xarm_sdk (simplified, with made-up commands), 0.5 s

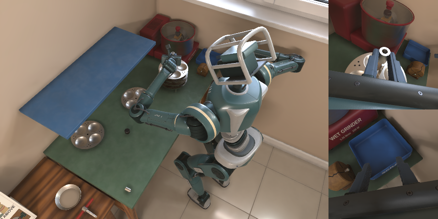R 393 -442 100, 71 -7 -70, -12 -99 -3, 51. L 518 -96 236, 57 -72 -41, -78 -62 1, 19. Base. Camera -276 743 1242, 43 -41 -80, -70 -72 0
right.set_servo_cartesian([392.7, -442.5, 100.0, -177.9, -45.5, -8.5])
right.set_gripper_position(394)
left.set_servo_cartesian([518.4, -95.7, 236.1, 179.3, -65.8, -50.8])
left.set_gripper_position(148)
base.move(0.0, 0.0, 0.0)

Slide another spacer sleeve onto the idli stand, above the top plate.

right.set_servo_cartesian([392.9, -442.6, 100.0, -177.9, -45.5, -8.5])
left.set_servo_cartesian([511.6, -95.7, 219.2, 180.4, -65.8, -51.8])
left.set_gripper_position(101)
base.move(-0.1, 0.1, 0.0)
